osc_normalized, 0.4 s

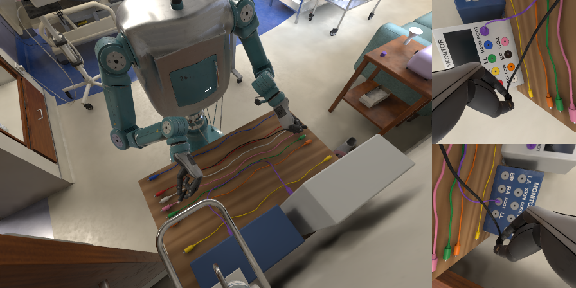R 498 -251 932, 42 -70 -57, 85 52 -1, 2, tips 15 35 124, 16 60 125, 6 45 63. L 497 259 932, 42 70 -57, -85 52 1, 2, tips 15 -35 124, 16 -60 125, 6 -45 63. Base. Camera 728 -239 1582, -45 24 -86, 51 86 -3

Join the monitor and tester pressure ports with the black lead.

[0.260, 0.343, 0.110, 0.000, 0.002, 0.465, 1.00, -0.001, 0.015, -0.007, 0.000, -0.017, -0.006, 0.000, 0.000, 0.000, 0.265, -0.180, 0.108, -0.002, -0.001, -0.465, 1.00, 0.002, -0.009, -0.001, 0.001, 0.010, -0.006, 0.000, 0.000, 0.000, 0.000, 0.000, 0.000]
